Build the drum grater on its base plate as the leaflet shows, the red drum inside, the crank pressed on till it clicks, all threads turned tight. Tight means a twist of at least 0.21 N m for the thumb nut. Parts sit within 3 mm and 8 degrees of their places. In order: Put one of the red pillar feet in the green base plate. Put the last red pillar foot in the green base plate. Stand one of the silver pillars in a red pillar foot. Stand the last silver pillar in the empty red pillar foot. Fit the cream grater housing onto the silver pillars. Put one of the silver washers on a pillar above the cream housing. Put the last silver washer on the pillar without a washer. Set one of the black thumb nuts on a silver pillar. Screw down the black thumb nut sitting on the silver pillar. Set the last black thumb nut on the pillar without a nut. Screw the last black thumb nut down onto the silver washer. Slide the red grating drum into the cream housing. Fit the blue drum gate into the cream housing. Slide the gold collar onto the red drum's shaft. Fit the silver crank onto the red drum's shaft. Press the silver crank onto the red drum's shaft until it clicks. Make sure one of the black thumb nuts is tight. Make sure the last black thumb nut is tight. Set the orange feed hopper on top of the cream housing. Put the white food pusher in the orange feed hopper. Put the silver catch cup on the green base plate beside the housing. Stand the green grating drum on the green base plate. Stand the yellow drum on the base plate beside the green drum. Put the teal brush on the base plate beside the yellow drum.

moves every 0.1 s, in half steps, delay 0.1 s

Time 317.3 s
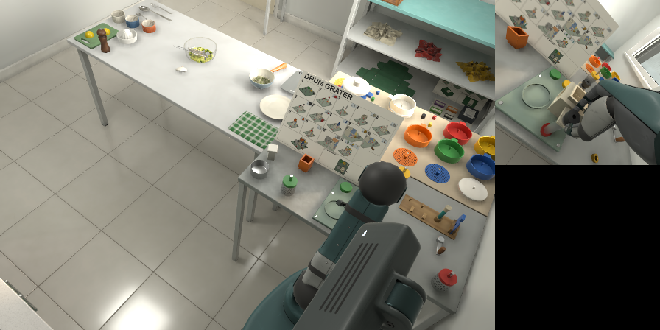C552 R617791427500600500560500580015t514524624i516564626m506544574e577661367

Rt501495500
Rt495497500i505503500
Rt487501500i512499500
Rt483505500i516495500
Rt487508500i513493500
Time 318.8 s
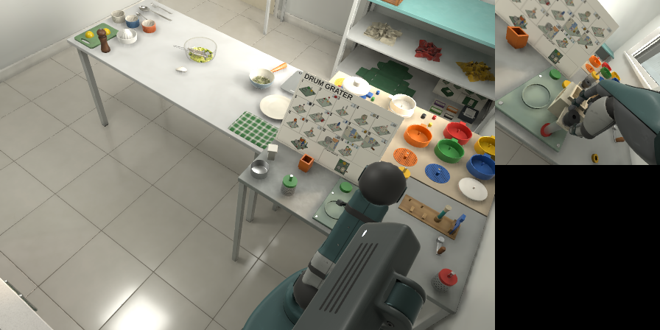C552 R617791427500600500560500580010t505527624i525561625m506544574e577661367

Rt511507498i494493498
Rt509508498
Rt505499500i498501500
Rt503496500i498504500
R500500500t502495500i499505500
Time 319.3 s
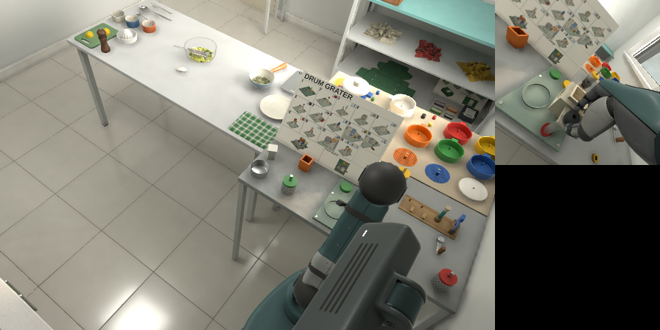C552 R617791427500600500560500580015t515524624i516564625m506544574e577661367

Rt497496500i502504500
Rt490499500i509501500
Rt484504500i515496500
Rt484507500i515493500
Rt490508500i508492500
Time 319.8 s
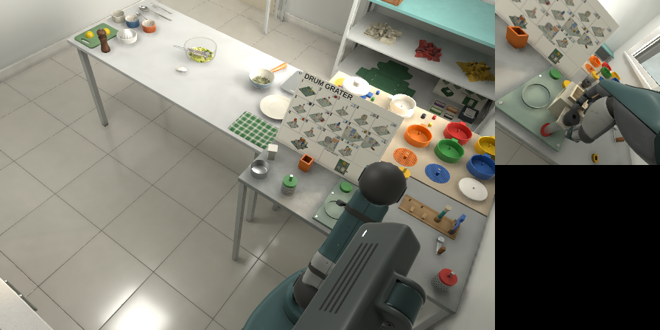C552 R617791427500600500560500580021t508520624i524568625m506544574e577661367

Rt499509500i500491499
Rt506511500i495490498
Rt507510499i494490497
Rt507505500i495493498
Rt508504500i495494498
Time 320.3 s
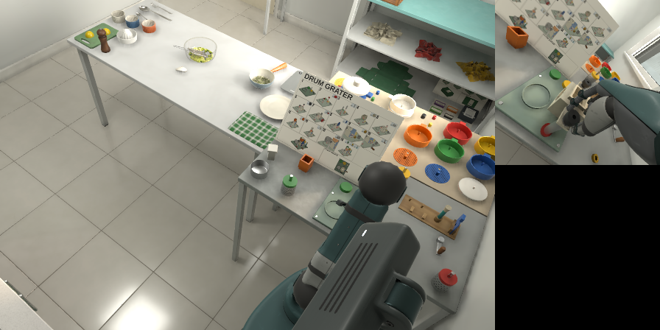C552 R617791427500600500560500580005t501531624i530558625m506544574e577661367

Rt509503499i494495497
Rt510504498i493495497
Rt511504498i493495497
Rt511505498i493494497
Rt511507499i494493498
